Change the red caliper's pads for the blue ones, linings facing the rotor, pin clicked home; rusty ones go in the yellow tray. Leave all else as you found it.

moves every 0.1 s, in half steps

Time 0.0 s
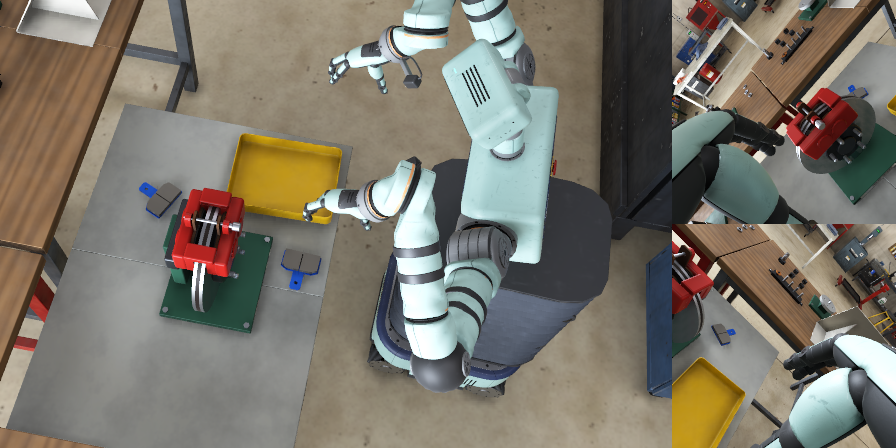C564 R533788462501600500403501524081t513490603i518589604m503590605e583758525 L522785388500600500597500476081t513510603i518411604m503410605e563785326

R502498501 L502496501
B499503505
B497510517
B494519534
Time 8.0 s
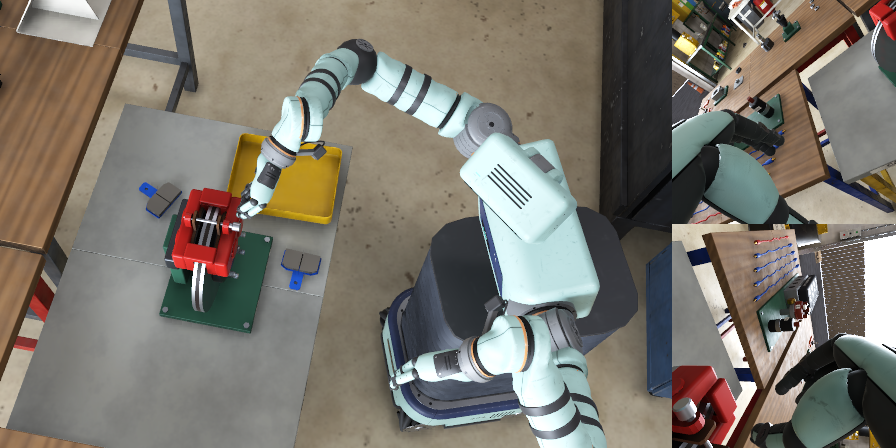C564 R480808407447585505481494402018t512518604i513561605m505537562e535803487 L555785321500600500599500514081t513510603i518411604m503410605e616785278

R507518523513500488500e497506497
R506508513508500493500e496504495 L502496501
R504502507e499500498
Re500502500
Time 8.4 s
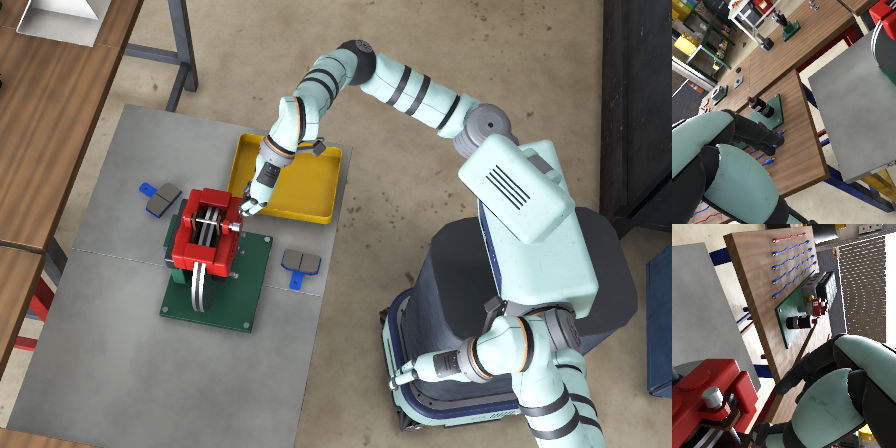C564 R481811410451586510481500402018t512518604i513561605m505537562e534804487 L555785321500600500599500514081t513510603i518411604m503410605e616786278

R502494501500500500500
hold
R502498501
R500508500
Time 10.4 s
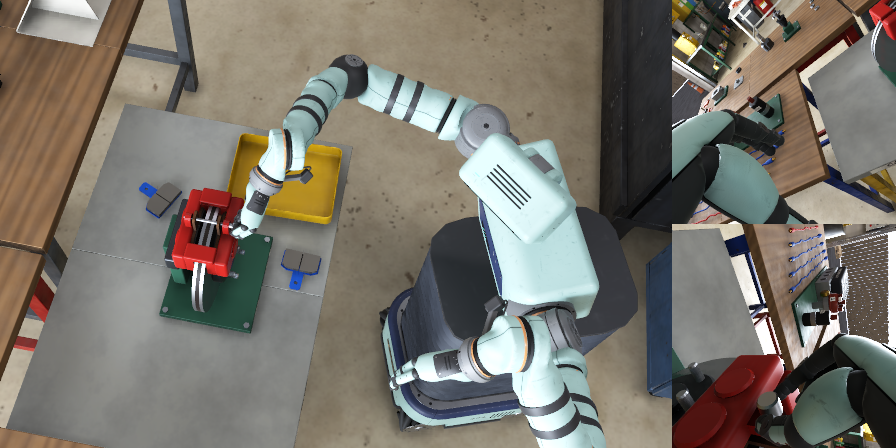C564 R476832407451587510481500402008t513525604i513554605m505537562e532815487 L555785321500600500599500514081t513510603i518411604m503410605e616785278

Ri500496500
Rt500503499i500498499
Rt502517494i503485494m500500498
Rt503530488i505474487m500500497
Rt505535482i507469482
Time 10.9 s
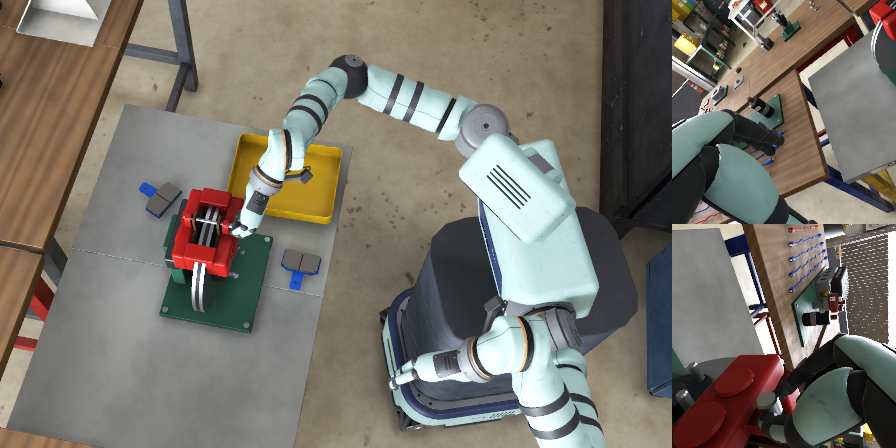C564 R476832407451587510481500402004t513527604i514551604m505537560e532815487 L555785321500600500599500514081t513510603i518411604m503410605e616785278

Rt504533483m500500497
R502498499
Rm500500497
R508496500
R514496498
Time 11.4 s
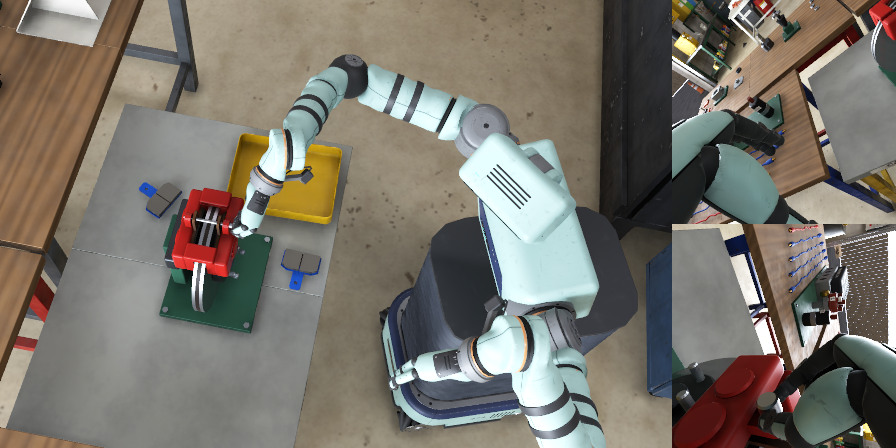C564 R476832407451587510481500402003t512528604i513551604m505537557e532815487 L555785321500600500599500514081t513510603i518411604m503410605e616785278

R524496495i507469482m500500498
R534496494
R539494492
R543494491t508531483i507468481m500500498
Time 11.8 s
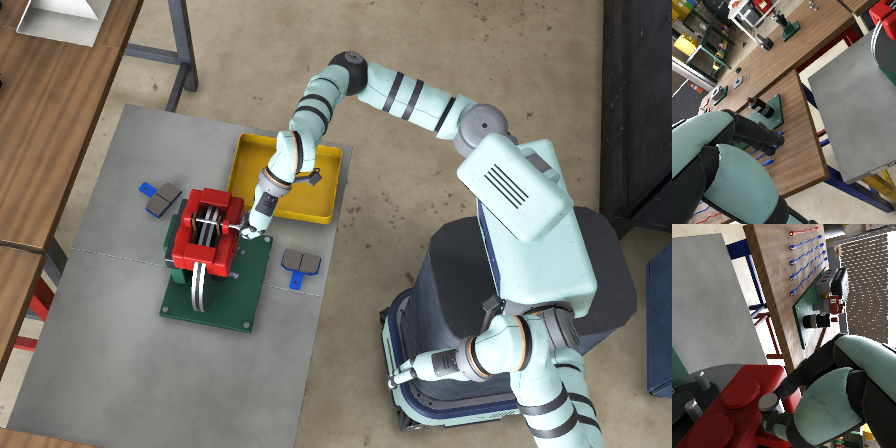C564 R481832406451586510480500402003t510529603i513551605m505537555e533815489 L555785321500600500599500514081t513510603i518411604m503410605e616786278

R543494491
R541494490
R541496490m500501499
R541496492
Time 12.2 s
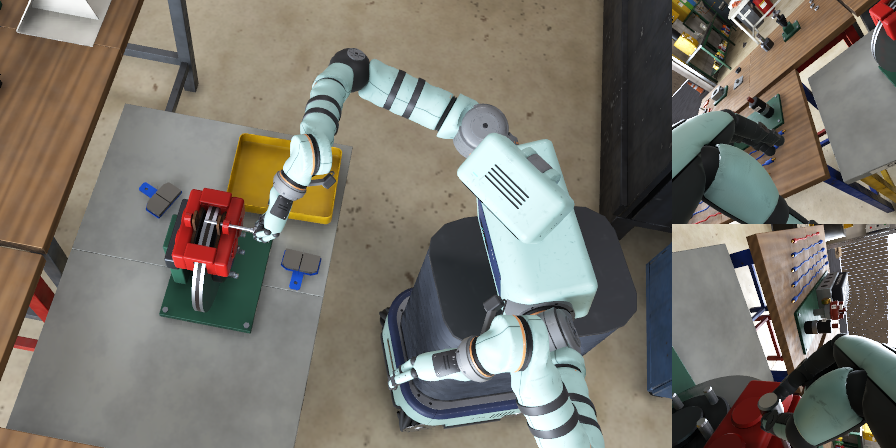C564 R487832405451586510480500402003t510529603i513551605m505537553e533813490 L555785321500600500599500514081t513510603i518411604m503410605e616786278

R538498493
R530502495t506528486i506471484
R518504497t502514495i503486495
R510504499t499500500i499500500
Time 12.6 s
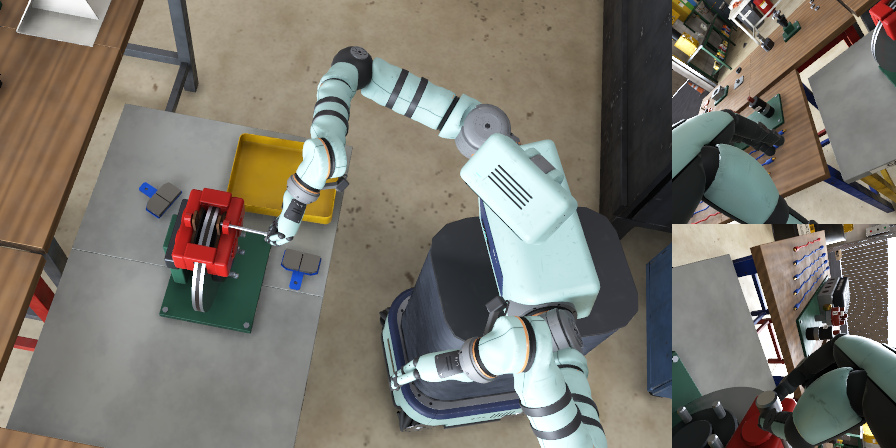C564 R493833404451586510481500402004t513529604i514552605m505538553e534813491 L556785320500600501599500514081t513510603i518411604m503410605e616785278

Rt498499500i499501500
Rt498499500i499501500
Rt499498500i500501500
R502496501t499497500i500503500
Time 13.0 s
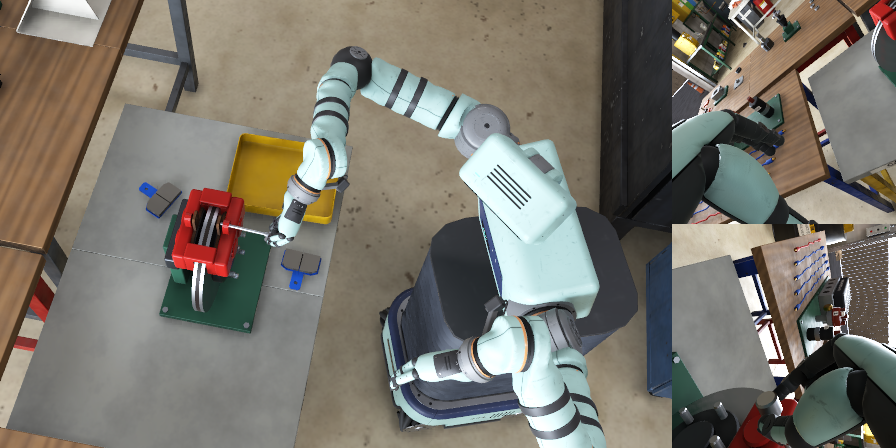C564 R493833403451587510481500402008t511526604i513555605m505538553e534813491 L555785321500600500599500514081t513510603i518411604m503410605e616785278

Rt500491500i500508500m500498503
Rt501492500i500507500m500499503
Rt502495500i500503500m500499506
Rm500500505
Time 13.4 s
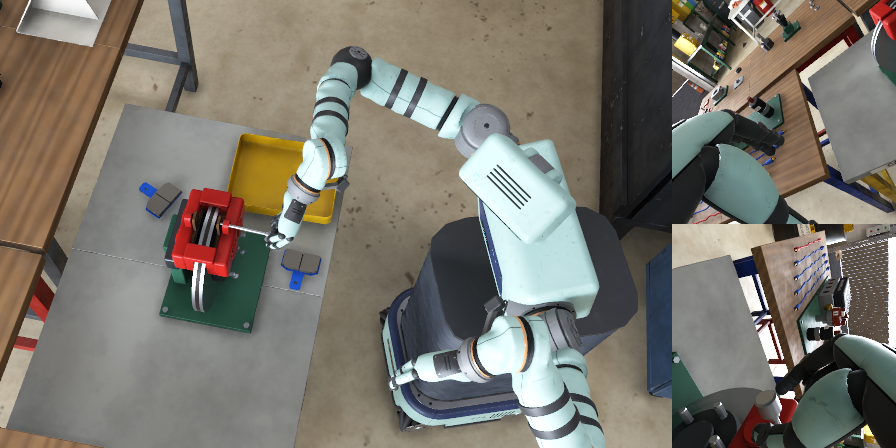C564 R493833403451587510481500402018t512518604i513561605m505536558e534813491 L555785321500600500599500514081t513510603i518411604m503410605e616785278

R502484501m500500505
R501466502t500499501i500501500m500500504
R493450504t500495501i500505500m500500502
R481440506
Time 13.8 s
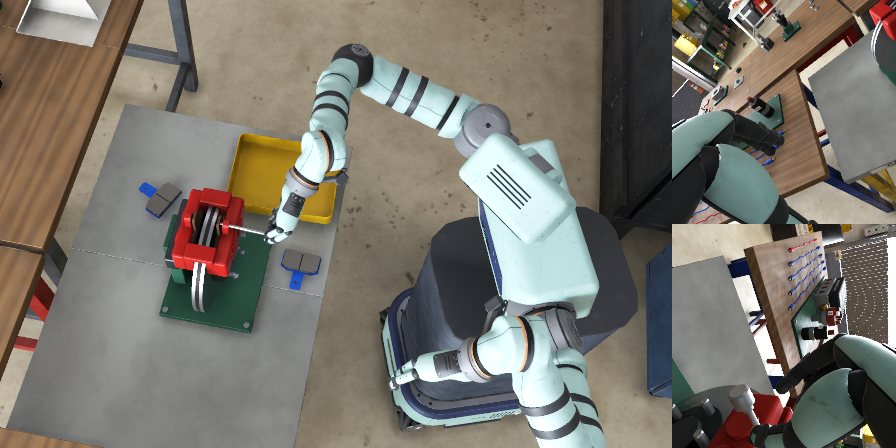C564 R492827404451587510481500402020t512517605i513562605m505536562e534810490 L555785321500600500599500514081t513510603i518411604m503410605e616785278

R457436511
R432438516
R422468519498500501500
R424510517
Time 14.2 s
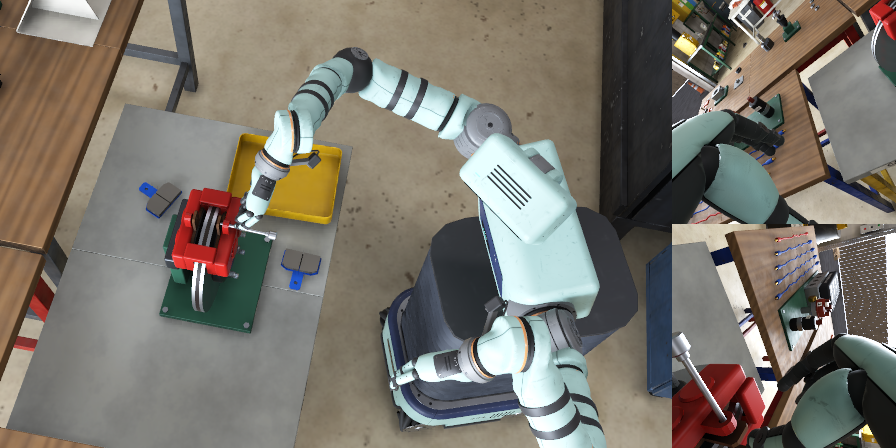C564 R477817407452587509481500402025t512513605i513565605m505536562e533807485 L555785320500600500599500514081t513510603i518411604m503410605e616785278

R440528514
R462528512501500502500
R483516507
R495506504
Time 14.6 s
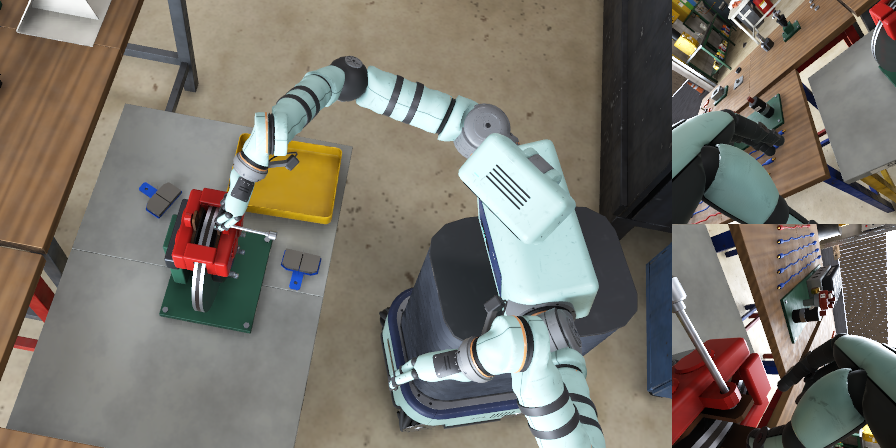C564 R469822408451587509482500402025t512513605i513565605m505536562e531811483 L555785321500600500599500514081t513510603i518411604m503410605e616785278

hold
hold
R501508502
R499520502
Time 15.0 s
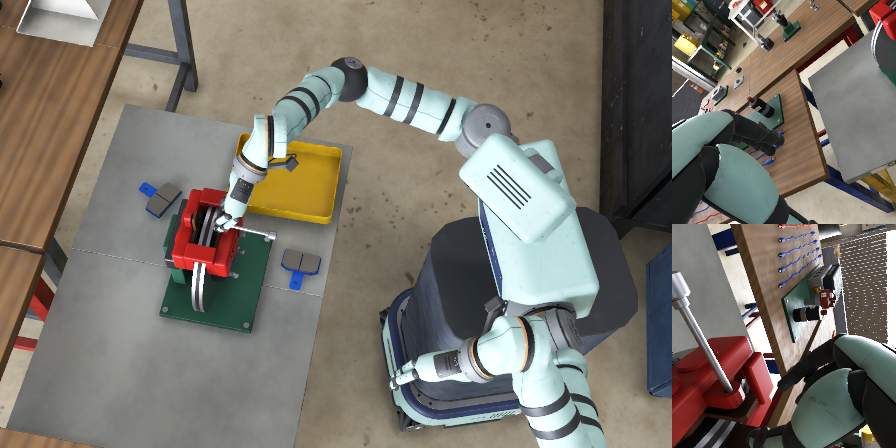C564 R468824408451587509481500402025t512513605i513565605m505536562e531812483 L555785320500600500599500514081t513510603i518411604m503410605e616785278

R497526503
R499526502
R501522502
R502516501t500505500i500497500
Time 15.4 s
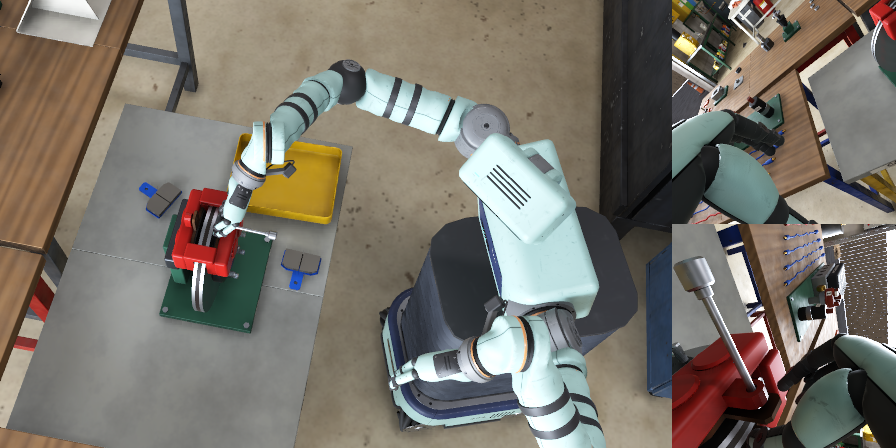C564 R468830408451587509481500402025t512514605i513565605m505536562e531815484 L555785321500600500599500514081t513510603i518411604m503410605e616785278

R502512501t500507500i500495500
R502506501t500507500i500495500
Rt500506500i500495500
R502498501t500506500i500495500
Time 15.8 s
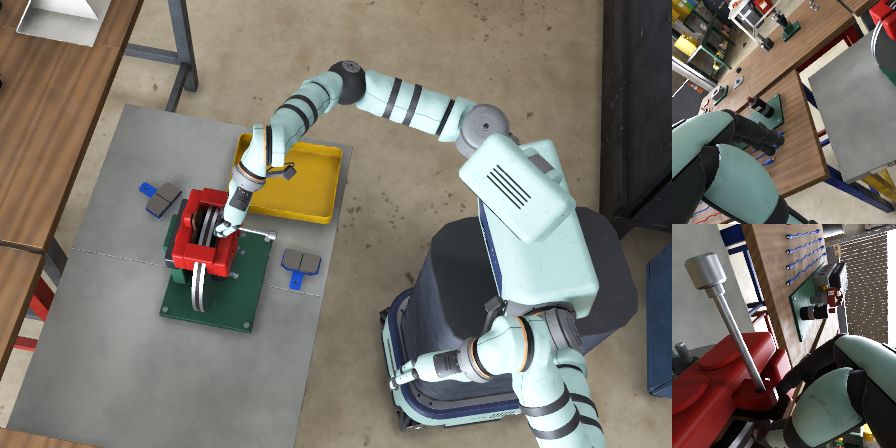C564 R468832408451587509481500402015t513521605i513560605m505536562e531817484 L555785321500600500599500514081t513510603i518411604m503410605e616785278

Rt500501500i500495500
Ri500495500
Rt501506498i501495499
Rt501515496i501489497m500500498
Rt502522493i503482494m500500497
Rt502523492i503481493
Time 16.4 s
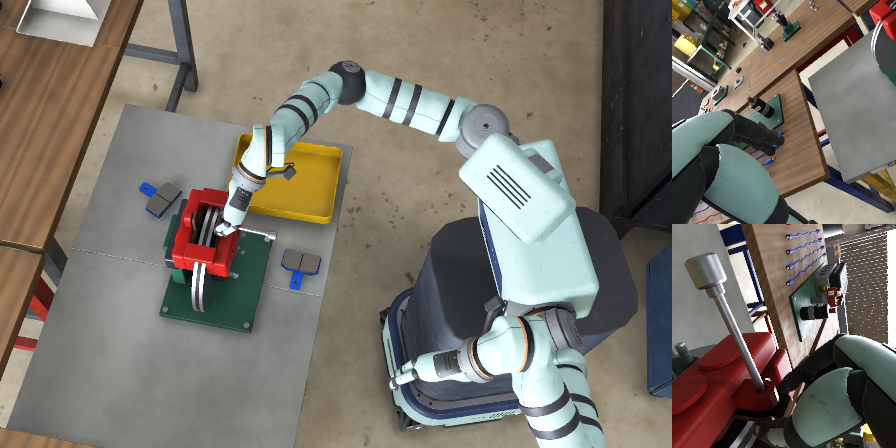C564 R468832408451587509481500402011t513523605i513556605m505536560e531817484 L555785321500600500599500514081t513510603i518411604m503410605e616785278

Rm500500497
hold
Rt502521493i502481493m500500497
hold
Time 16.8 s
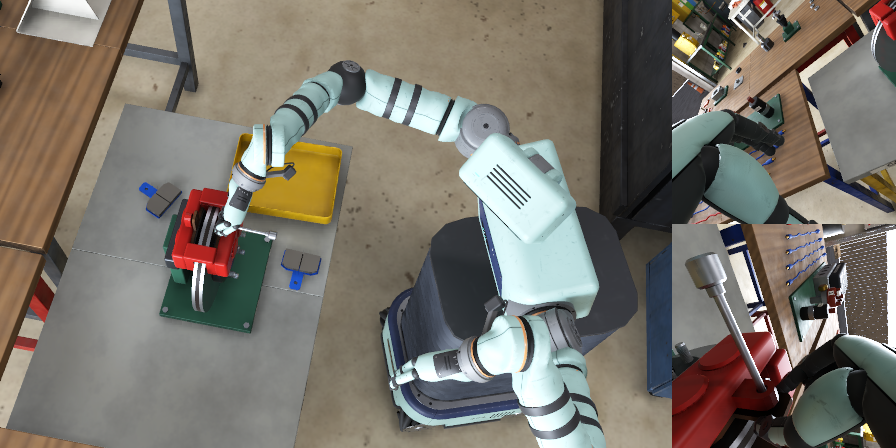C564 R468832408451587509481500402010t513524604i513556605m505536557e531817484 L555785321500600500599500514081t513510603i518411604m503410605e616785278

R502496499501500502500
Rm500500498
hold
hold
R498490501m500501498
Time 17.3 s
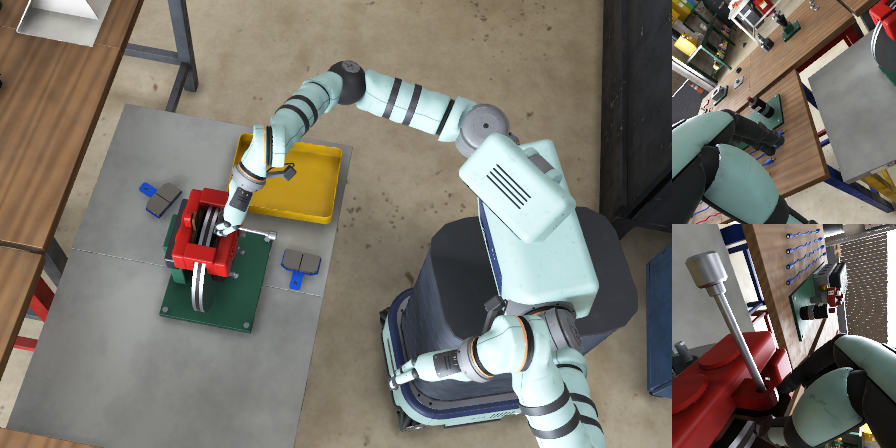C564 R468832408450586509481500402010t513523605i512556605m506536554e531817484 L555785321500600500599500514081t513510603i518411604m503410605e616785278

R494482502
R496466501
R501450502
R505440503
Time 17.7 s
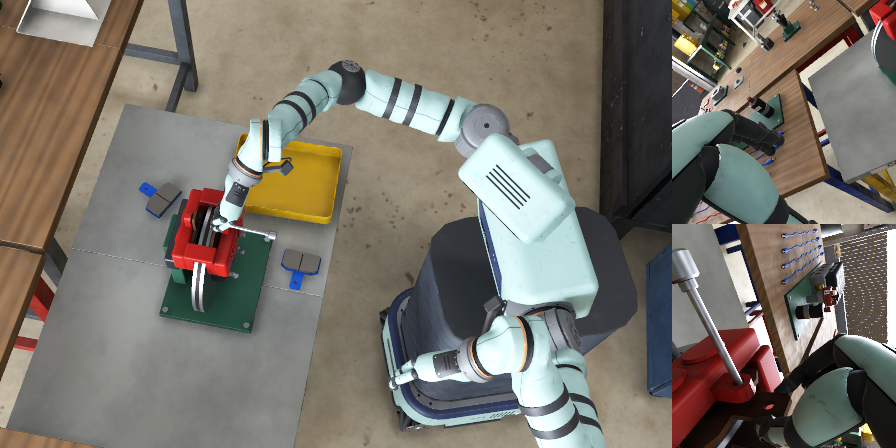C564 R466827409451586509481500402011t513523605i512556605m506537553e531813482 L555785321500600500599500514081t513510603i518411604m503410605e616785278

R504438501
R502440501
R501442504
R497442518499496498500
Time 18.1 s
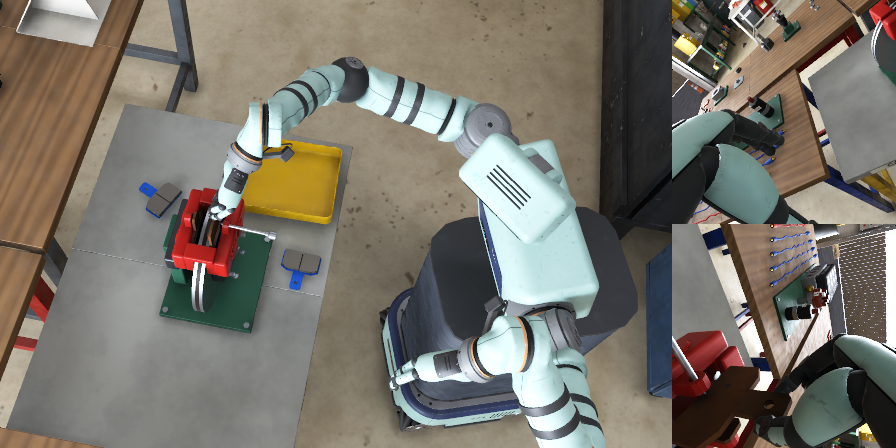C564 R466815409451586509482500402011t513523605i512556605m506537553e531807479 L555785320500600500599500514081t513510603i518411604m503410605e616785278

R491444532499492496500
R484448551501488496500
R478452565501484496500
R481458575499482496500
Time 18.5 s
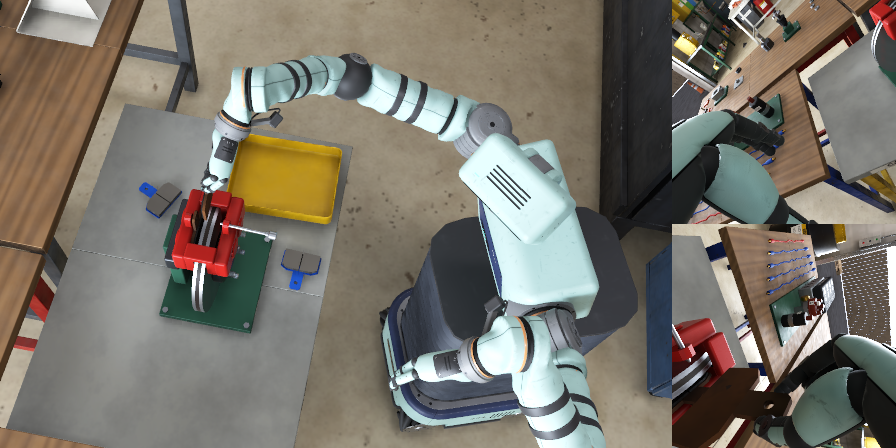C564 R462802419453588504491500400011t513523605i512556605m506537553e532801477 L555785320500600500599500514081t513510603i518411604m503410605e616785278

R486466579497482497500
R496480585497484497500
R507494586496488499500
R518514580496494499500
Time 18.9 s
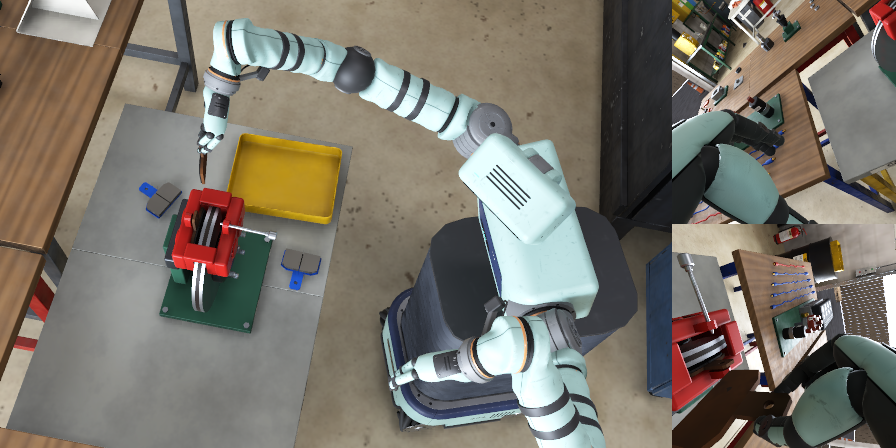C564 R460798436455589496503497400011t513523605i512556605m506537553e533800481 L555785320500600501599500514081t513510603i518411604m503410605e616786278

R528534571496498501500
R533548561496500501500
R535556552496502501500e532552578
R536562543498504501500e539548574
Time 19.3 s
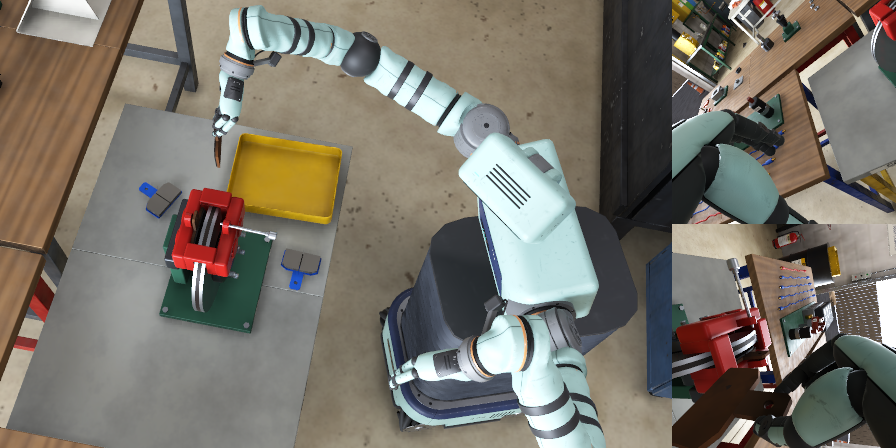C564 R466809450454588493504494400011t513523605i512556605m506537553e539810499 L555785321500600500599500514081t513510603i518411604m503410605e616785278

R538566535499504502500t500522492e541546567
R538570530501506502500e543542560
R538570528500506500500e545536553
R537572524500506500500e546530547
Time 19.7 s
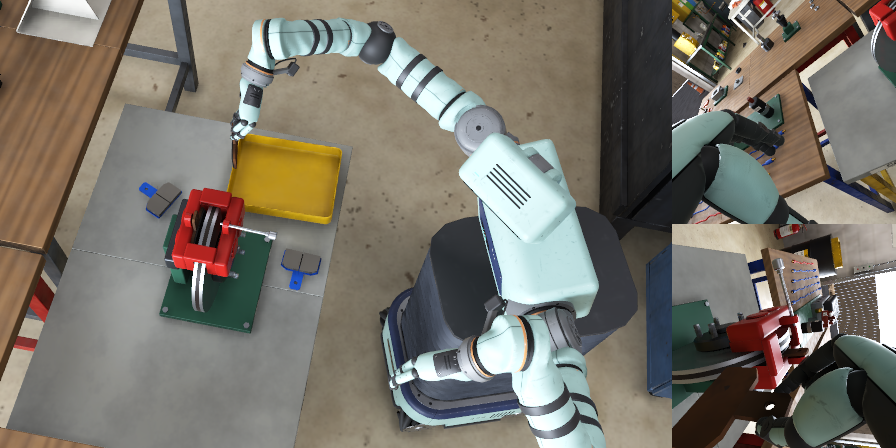C564 R474825458452588495499494400011t511524604i512556605m506537553e549819514 L555785321500600500599500514081t513510603i518411604m503410605e616785278

R536574523502506499500e546526542
R535572521502506501500t503521493i504480493e545522537
R535572519502506501500e546518534
R534572517502506501500e545512530
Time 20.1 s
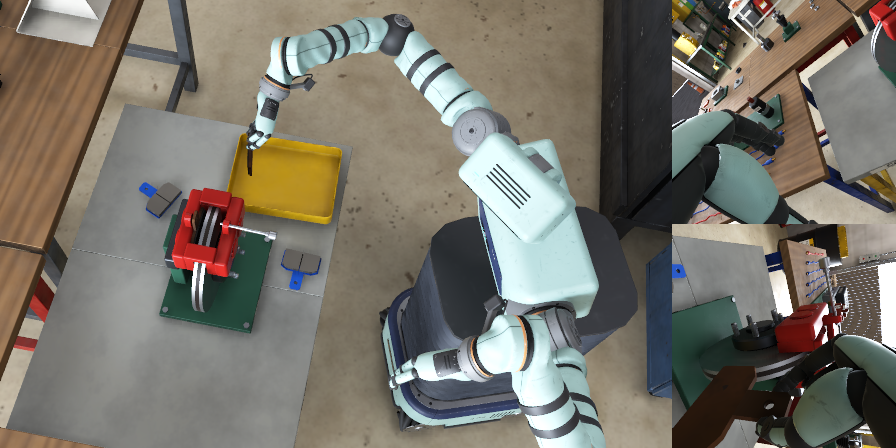C564 R481842462451587499494496400011t511524604i515556605m506537553e561824523 L555785321500600500599500514081t513510603i518411604m503410605e616786278

R534574517502506499500
R534572515502506499500
R534572515504508501500
R534572515504508501500
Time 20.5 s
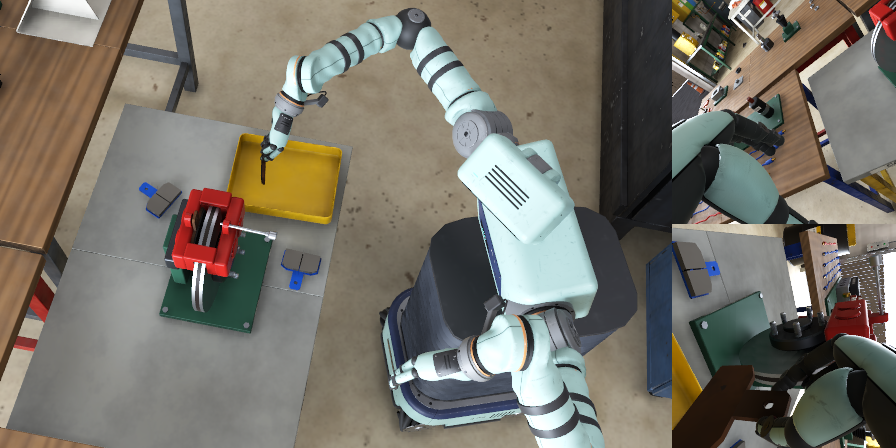C564 R488859466450587504489498401010t511524604i515556605m506537553e570825529 L555785321500600500599500514081t513510603i518411604m503410605e616786278

R531566514502506499500
R524552510502504499500
R519534507t504521493
R511514503502502499500
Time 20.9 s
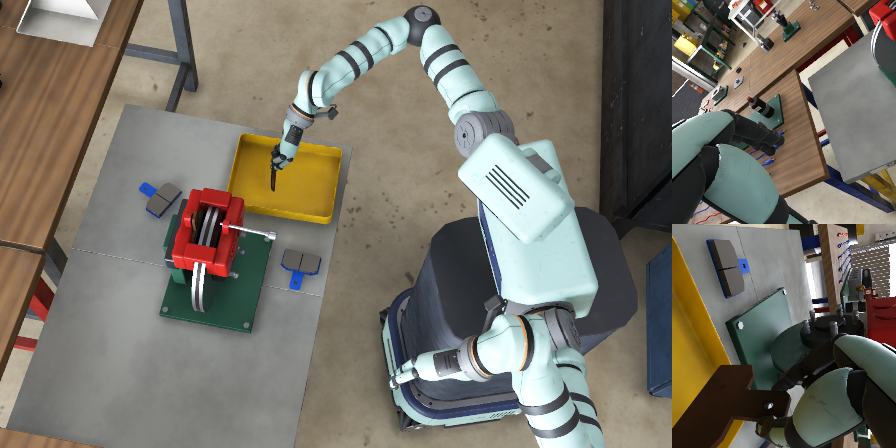C564 R493872469450587507486499401010t512524604i515556605m506537553e575825531 L555785321500600500599500514081t513510603i518411604m503410605e616786278

hold
hold
hold
R502496501
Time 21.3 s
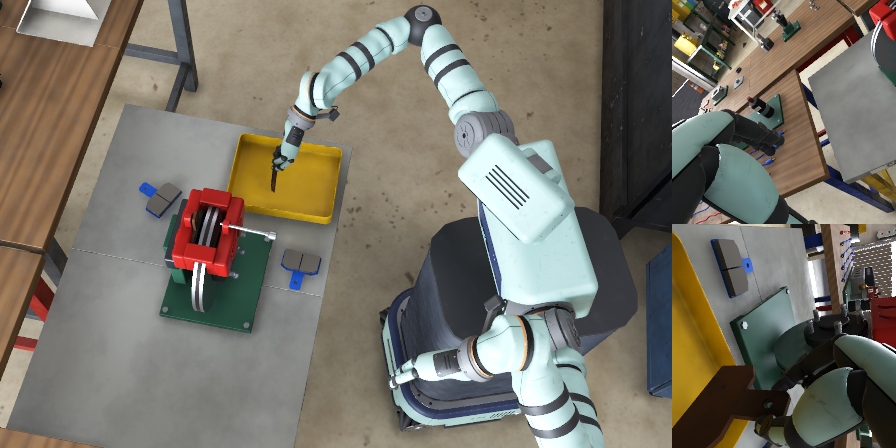C564 R494872469451587508485500401011t513524604i515556605m506537553e575825531 L555785321500600500599500514081t513510603i518411604m503410605e616786278

R502500501t504521493
R502512499
R502526499
R502538501
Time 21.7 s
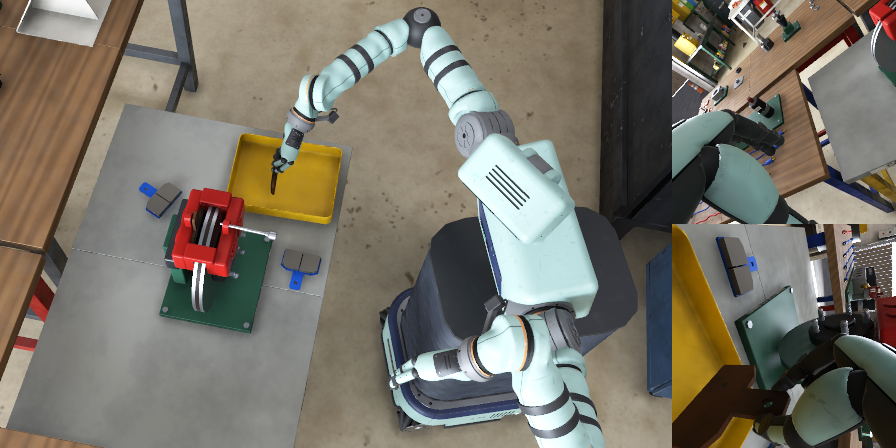C564 R493876469451587507485500401011t514524605i515557605m506537553e575827531 L555785321500600500599500514081t513510603i518411604m503410605e616786278

R504544501
R508542500501500502500
R516536497
R534522494
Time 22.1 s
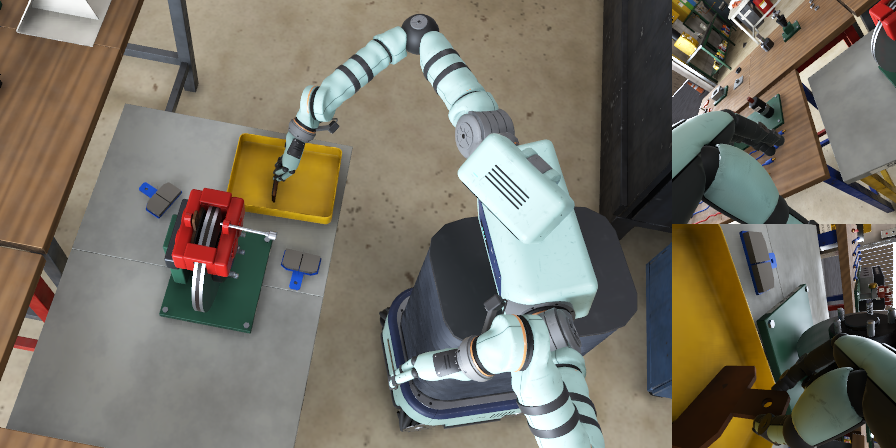C564 R495886469450586508485500401011t514524605i515556605m506537553e576833531 L555785321500600500599500514081t513510603i518411604m503410605e616786278

R550510493
R558516491
R556522491
R548528494
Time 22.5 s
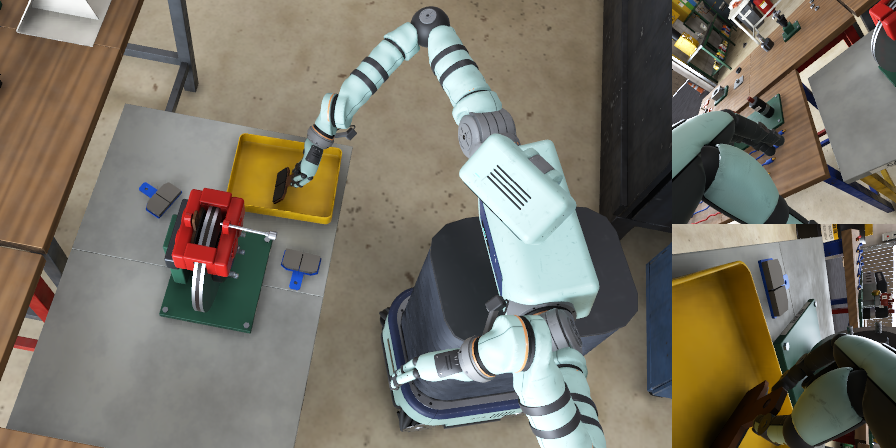C564 R506890467450586508485500401011t514524605i515556605m506537553e581828533 L555785321500600500599500514081t513510603i518411604m503410605e616786278

R544532493
R538534495
R530536495
R522534496
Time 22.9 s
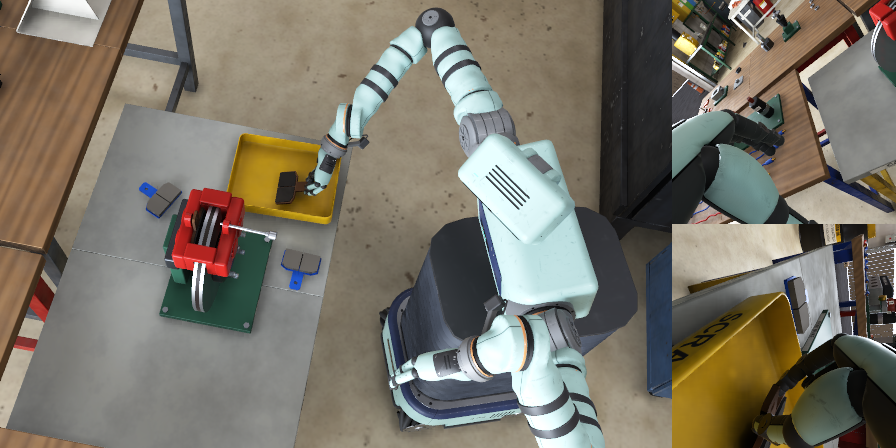C564 R514898466450586508485500401011t515524605i515556605m506537553e584831534 L555785321500600500599500514081t513510603i518411604m503410605e616786278

R516528497t502516495i500485495
R510516499t501505499i500495499
R506508498t500499500i501500500
Rt500499500i501501500
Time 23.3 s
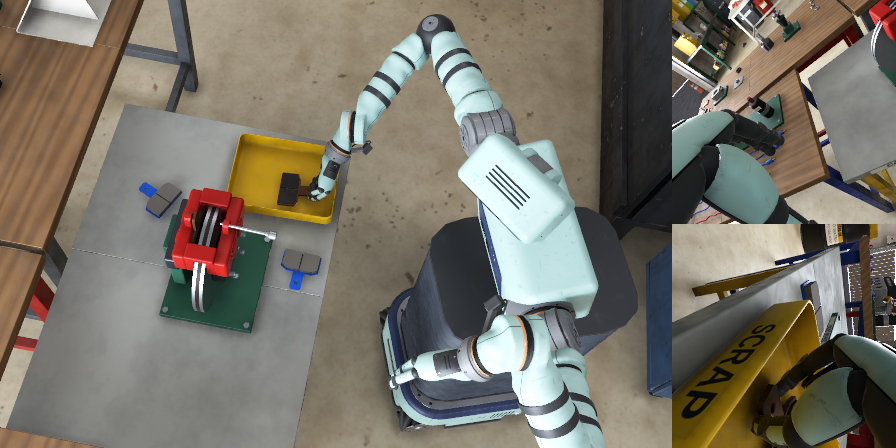C564 R516903466450586508485500401013t515523605i515557606m506537553e586836534 L555785321500600500599500514081t513510603i518411604m503410605e616786278

Rt500499500i501502500
Rt500498500i500502500
Rt500493500i500506500m500500502
Rt499491500i499507500m500500505
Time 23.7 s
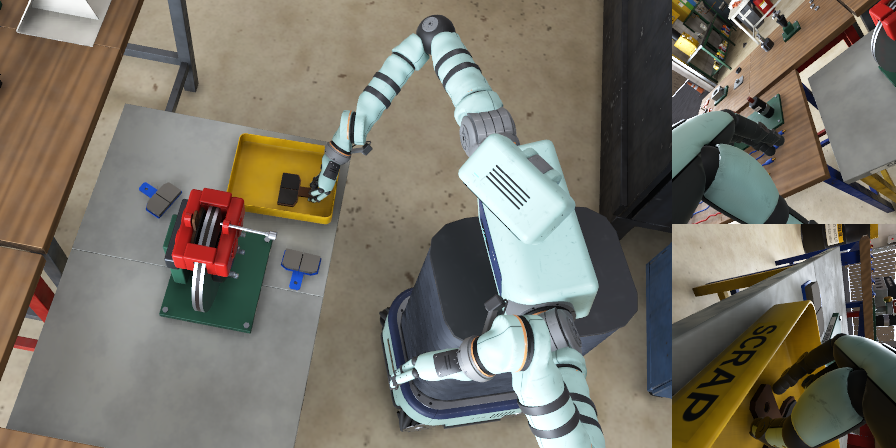C564 R516903466450586508485500401017t515520605i515561606m506537553e586836534 L555785321500600500599500514081t513510603i518411604m503410605e616786278

Ri498505500
Rt499496500m500500505
R502494501m500500505
R502478501t499500500m500499504
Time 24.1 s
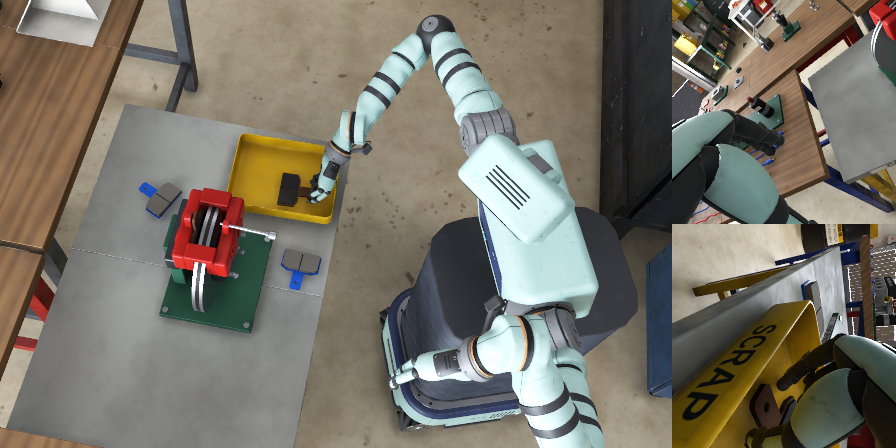C564 R516903466450586508485500401026t514513605i513565606m506537560e586836534 L555785321500600500599500514081t513510603i518411604m503410605e616786278

R502458499
R501436498
R498416494
R487404485e487426491
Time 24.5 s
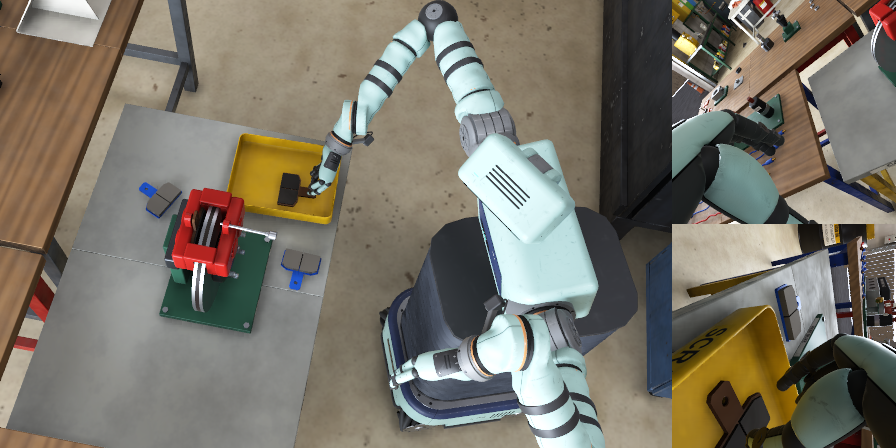C564 R515890465450586508485500401025t513513605i513565606m506536562e584822534 L555785321500600500599500514081t513510603i518411604m503410605e616786278

R478398475e484452490
R470392471e483480493
R465390469498500501500
R462392465
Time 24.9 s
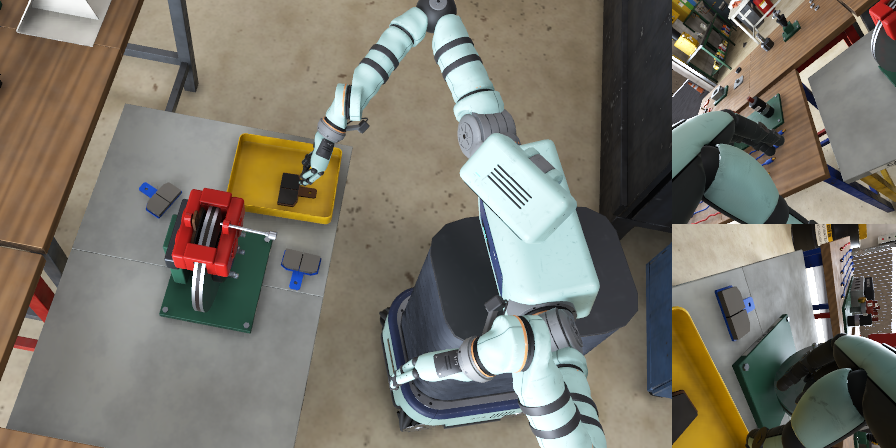C564 R510870460450586508485500401025t513513605i513565606m506536562e580815532 L555785321500600500599500514081t513510603i518411604m503410605e616786278

R461392462
R459392460500502500500
R456394457
R454398453
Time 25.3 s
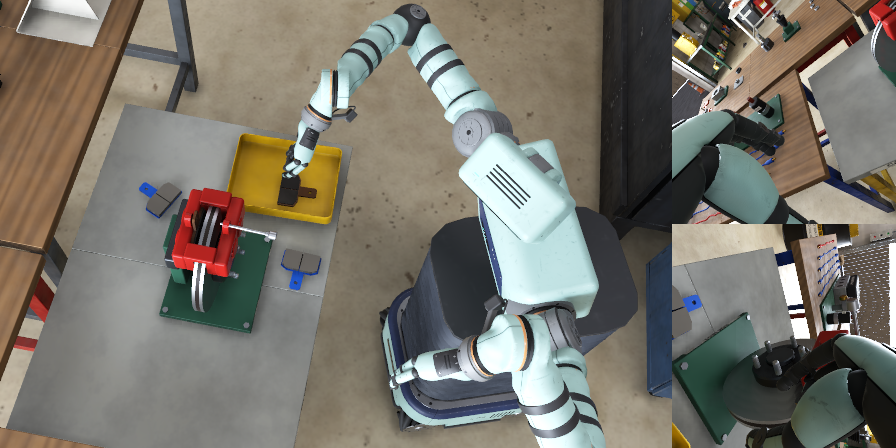C564 R499844450451587508484500401025t513513605i513565606m506536562e565821526 L555785321500600500599500514081t513510603i518411604m503410605e616786278

R449400451
R444406446499502502500
R440412441
R434424434
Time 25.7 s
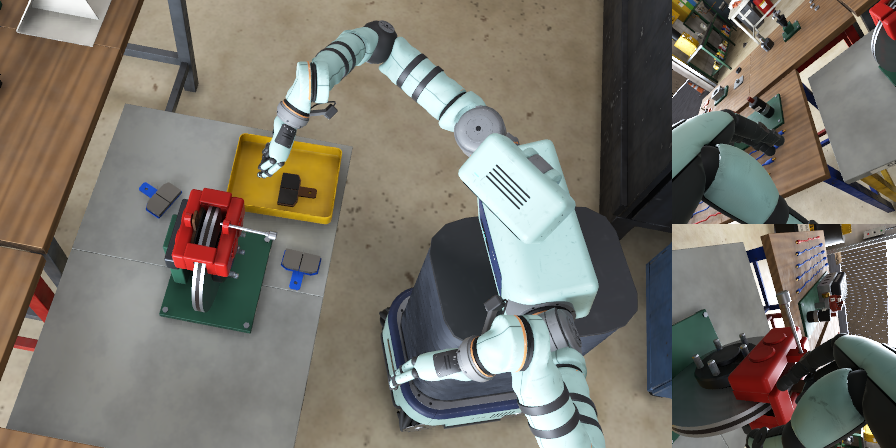C564 R488826440451587508483500401025t513513605i513565606m506536562e546818511 L555785321500600500599500514081t513510603i518411604m503410605e616786278

R427438430
R421462426501502504500
R418488422499504504500
R422512430
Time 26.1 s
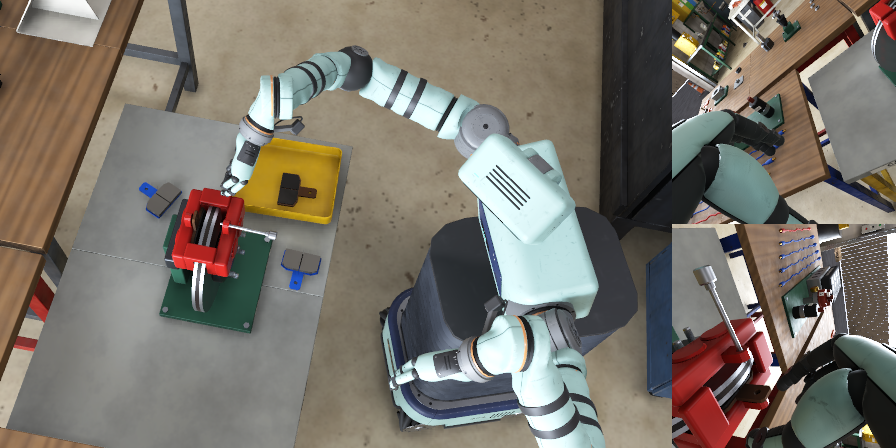C564 R469816421452587509482500402025t513513605i513565606m506536562e533813488 L555785321500600500599500514081t513510603i518411604m503410605e616786278

R435526443
R452526460
R470520476
R484510490
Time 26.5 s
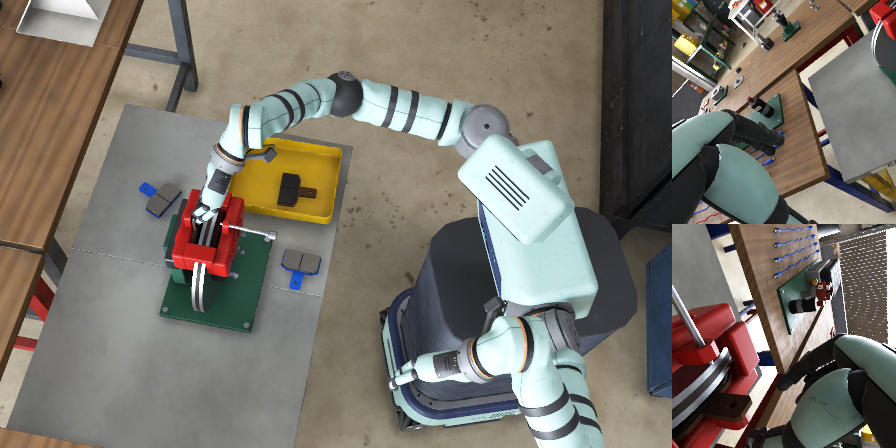C564 R458821411451587509482500402025t513513605i513565606m506536562e528815475 L555785320500600500599500514081t513510603i518411604m503410605e616786278

R496502501501502502500
hold
hold
R502498501
hold
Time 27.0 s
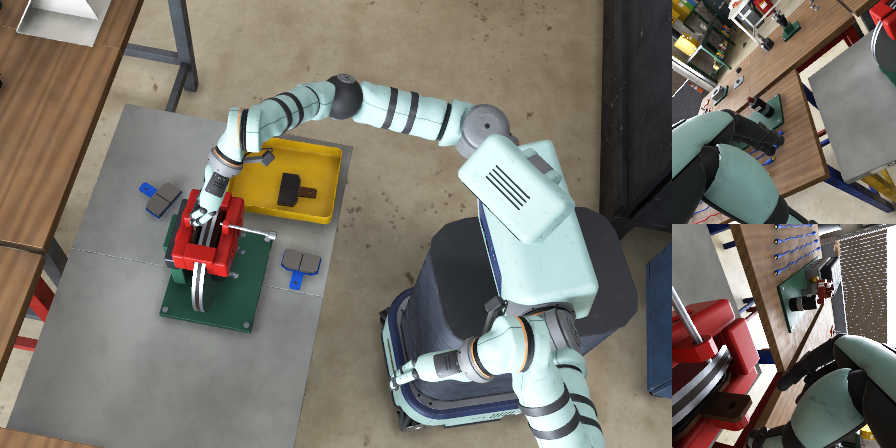C564 R457822410450586510481500402025t513513605i513565606m506536562e528815474 L555785321500600500599500514081t513510603i518411604m503410605e616786278

R501504502
R497516503
R495526504
R497528503
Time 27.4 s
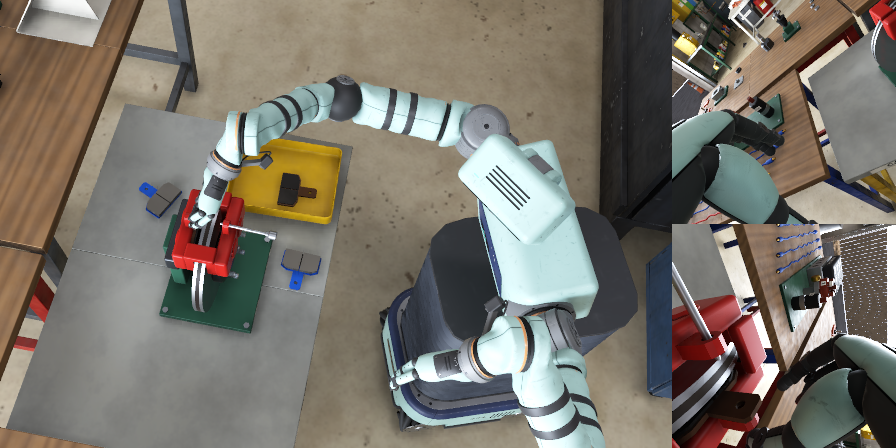C564 R456826410450586510481500402025t513513605i513565606m506536562e528818474 L555785320500600500599500514081t513510603i518411604m503410605e616786278

R499526502
R501522502
R502516501498500499500t500506500i500495500
R502508501
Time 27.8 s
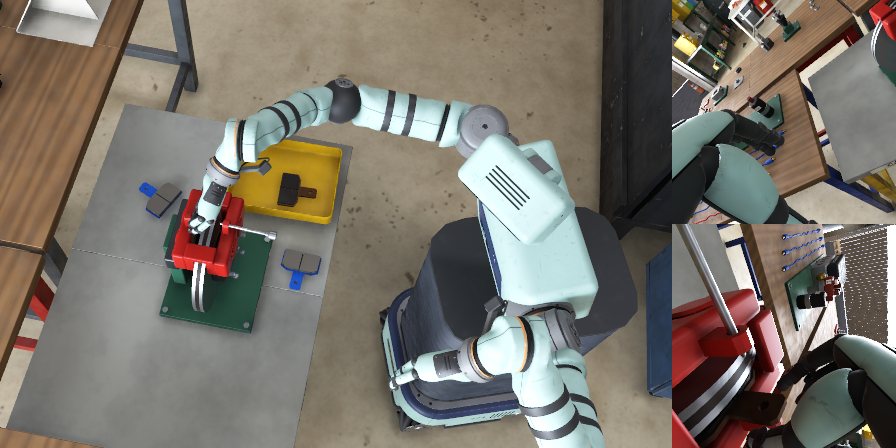C564 R456831410451587509481500402024t513514605i513565606m506536562e528821475 L555785321500600500599500514081t513510603i518411604m503410605e616786278

R503502503500500500500i500495500
Rt500506500i500494500
R502498501i500494500
Rt500505500i500494500
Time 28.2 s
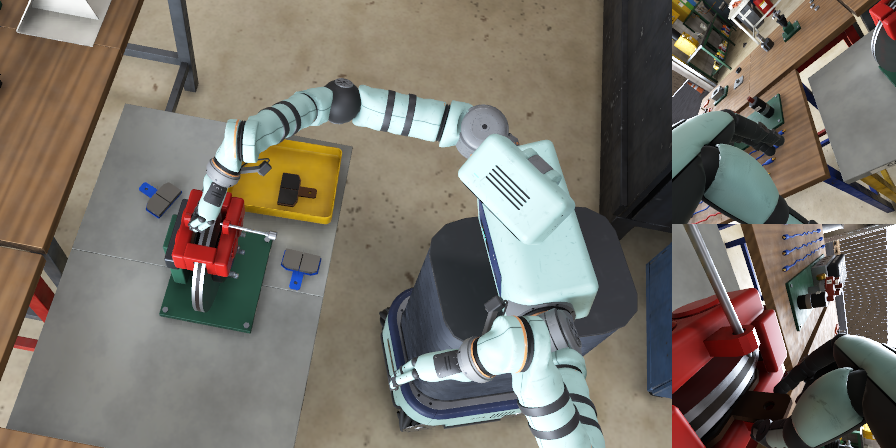C564 R456832411451587509481500402015t513520605i513558606m506536562e528821476 L555785321500600500599500514081t513510603i518411604m503410605e616786278

Rt500501499i500498499
Rt500509498i500492498
Rt501516495i502485495m500500498
Rt502522493i503480493m500500497
hold
Ri503480493m500500497
Rm500500497
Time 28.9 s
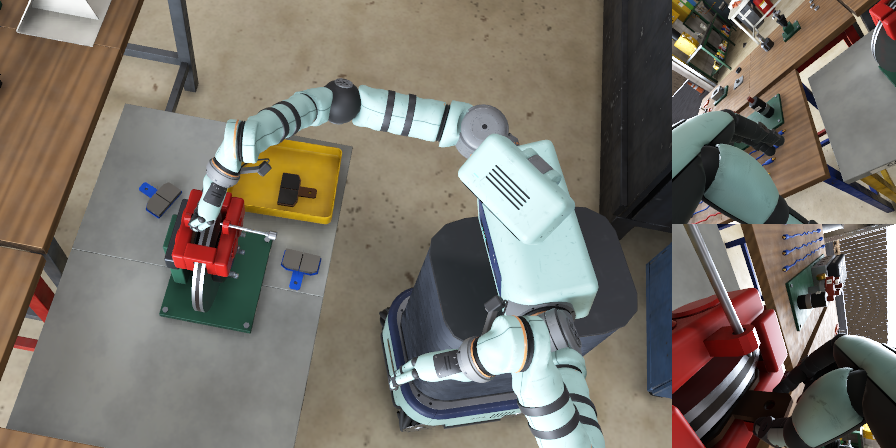C564 R456832411451587509481500402011t513523604i513555605m506536559e528821476 L555785321500600500599500514081t513510603i518411604m503410605e616786278

R504492501
R507486502m500500497
R507478502
R506470500
